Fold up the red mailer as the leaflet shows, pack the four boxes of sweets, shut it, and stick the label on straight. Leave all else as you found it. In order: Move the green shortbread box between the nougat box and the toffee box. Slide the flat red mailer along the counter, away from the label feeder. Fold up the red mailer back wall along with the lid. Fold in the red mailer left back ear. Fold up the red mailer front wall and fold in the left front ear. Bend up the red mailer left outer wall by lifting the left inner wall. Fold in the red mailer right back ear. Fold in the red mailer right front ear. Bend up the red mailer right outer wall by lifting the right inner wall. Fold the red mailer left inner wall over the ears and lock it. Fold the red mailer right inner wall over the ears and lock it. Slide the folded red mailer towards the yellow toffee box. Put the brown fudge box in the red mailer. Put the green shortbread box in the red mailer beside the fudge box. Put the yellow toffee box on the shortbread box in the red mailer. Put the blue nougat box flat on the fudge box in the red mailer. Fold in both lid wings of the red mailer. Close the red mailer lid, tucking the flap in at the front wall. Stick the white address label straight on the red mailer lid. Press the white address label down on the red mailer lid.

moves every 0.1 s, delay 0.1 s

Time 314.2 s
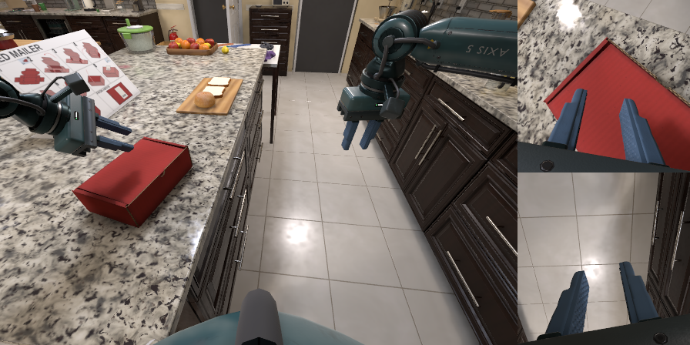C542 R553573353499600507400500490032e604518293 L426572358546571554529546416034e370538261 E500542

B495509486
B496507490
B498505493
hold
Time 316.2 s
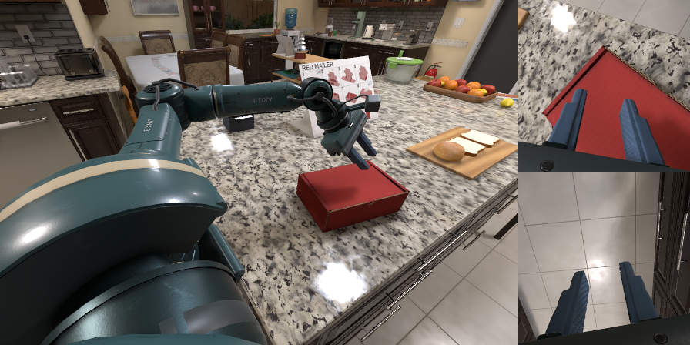C536 R633576247505600504440500580032e608520173 L571574359570571489443546432034e459540357 E559536

hold
hold
hold
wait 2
L511497506488491495500
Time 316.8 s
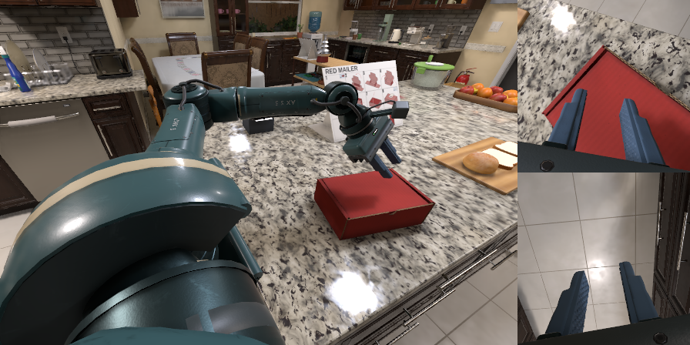C536 R634576240506600504445500583032e605520167 L578574355569571485439546435034e466540359 E562536

L522494513477481490500
L522494521473477488500
L518493527473476488500
L513492534473476488500
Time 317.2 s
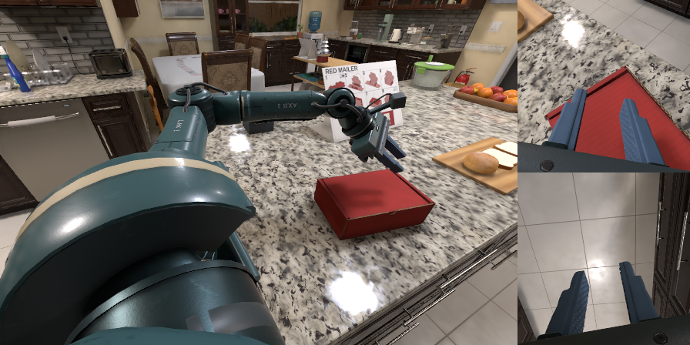C536 R634576240506600504445500583032e605520167 L586572362582555485466526410034e467542359 E562536

L510493538473476487500
L506494544474474487500
L502495548475474487500
L497496551476474486500
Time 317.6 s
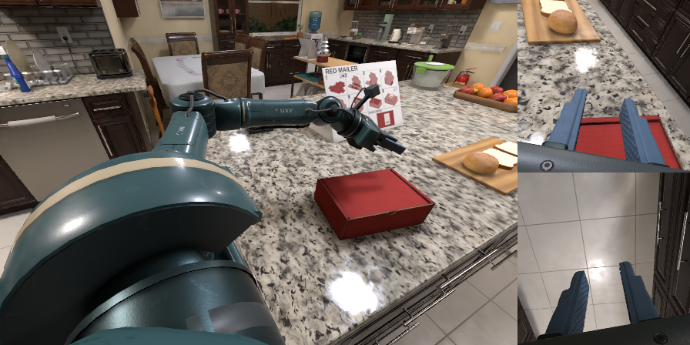C536 R634576240506600504445500583032e605520167 L590569377593537498500493400034e467544359 E562536

L492498553476474486500
L486499556477473486500
L481499558479472485500
L474498559480472484500
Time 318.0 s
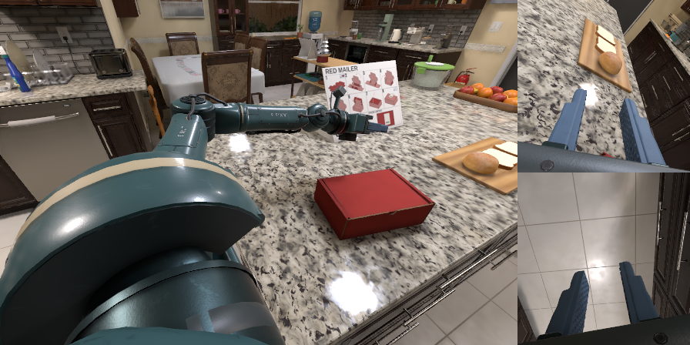C536 R634576240506600504445500583032e605520167 L586568404593520529535450421034e467544359 E562536

L468499559481472484500
L462501558482472484500
L457501556483471483500
L451502553485470483500
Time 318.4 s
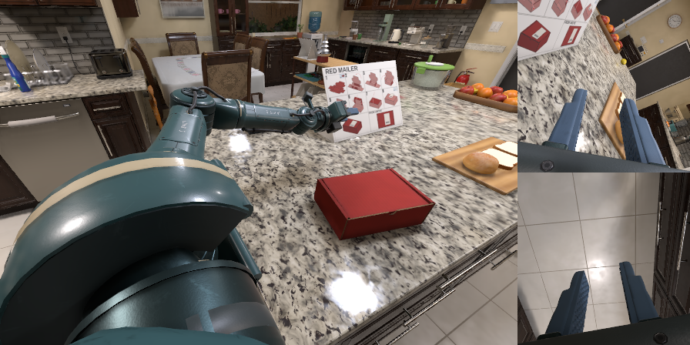C536 R634576240506600504445500583032e605520167 L573568426581513558545424453034e466542359 E562536

L445502549487470483500
L439503545489470483500
L435504540491470483500
L432504534493469483500
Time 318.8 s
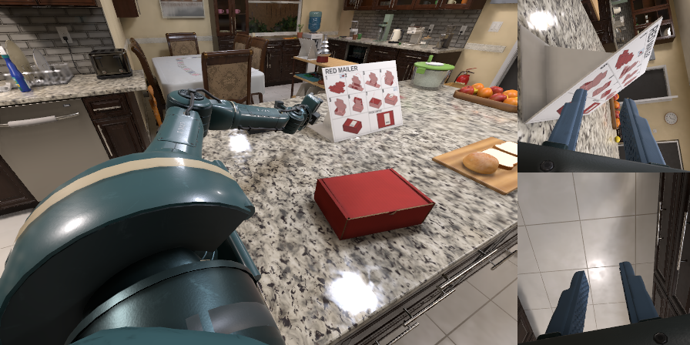C536 R634576240506600504445500583032e605520167 L549569448550510586535407491034e464543358 E562536

L428510529494469483500
L426537522496469483500e505507501
L429560515499470485500e518514503
L458544508500482491500
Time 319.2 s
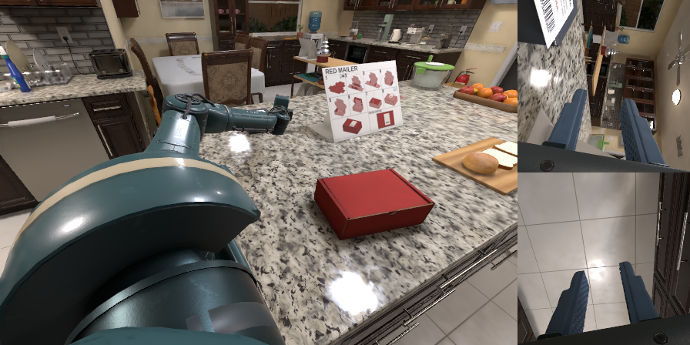C536 R634576240506600504445500583032e605520167 L517578462508512599509401511034e463545358 E562536

L486516502500494497500
hold
hold
hold
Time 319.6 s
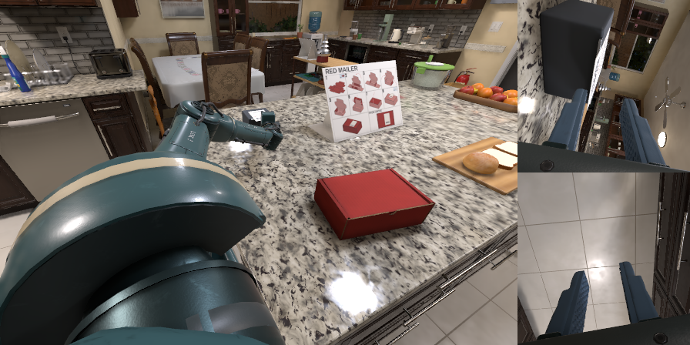C536 R634576240506600504445500583032e605520167 L506589464492512599499401512034e467548359 E562536

hold
L501500500
hold
L501501500
hold
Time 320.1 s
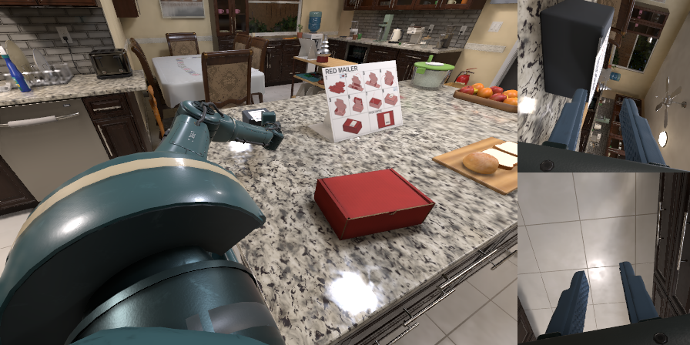C536 R634576240506600504445500583032e605520167 L506589463493512599499401512034e467548359 E562536

hold
hold
L499503513
L498506525
L500507526
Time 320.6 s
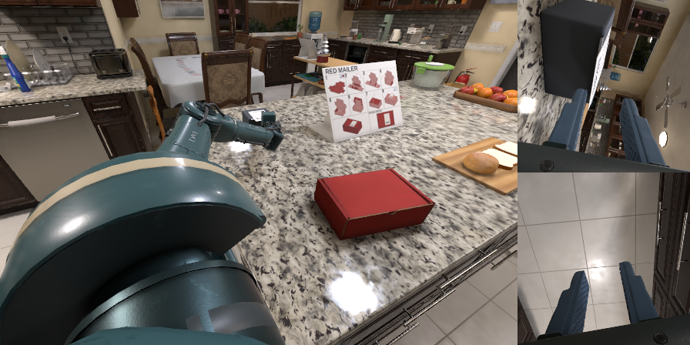C536 R634576240506600504445500583032e605520167 L506590466492512599499401512034e469549359 E562536

L500505521
L500502511
hold
L500500501
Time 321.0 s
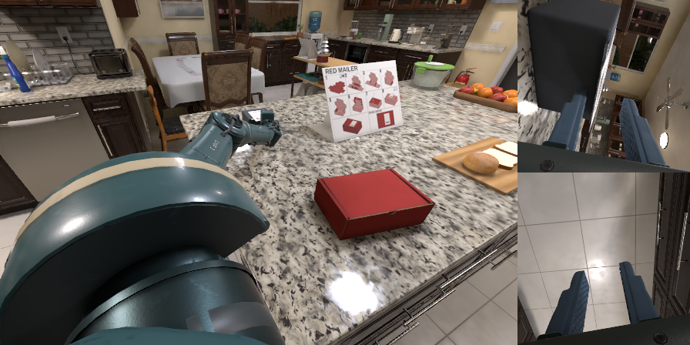C536 R634576240506600504445500583032e605520167 L506592475492512599499401512034e480555359 E562536

L500500501500500500466
hold
hold
hold
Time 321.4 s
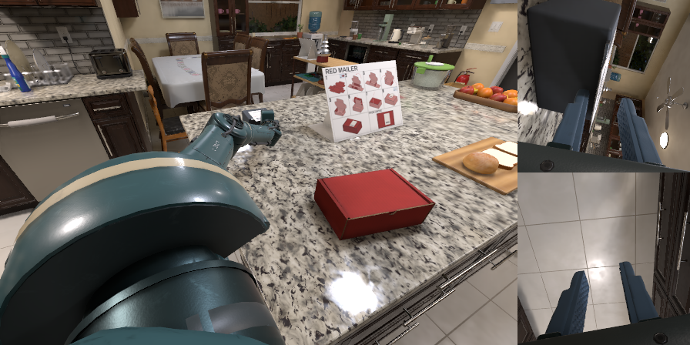C536 R634576240506600504445500583032e605520167 L506592475493512599499401512025e481555359 E562536

hold
hold
hold
hold
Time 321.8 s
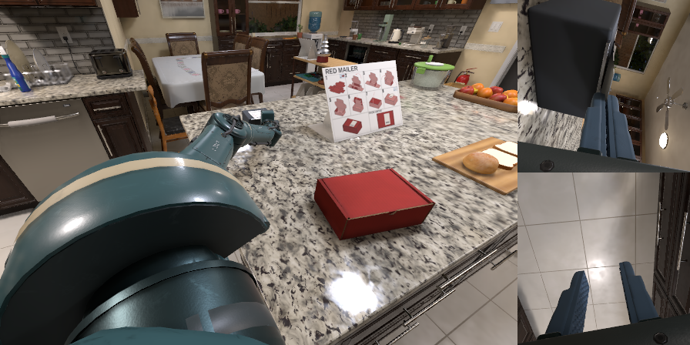C536 R634576240506600504445500583032e605520167 L506592475493512599498401512000e481555359 E562536

hold
hold
L499500500
L498500500
hold
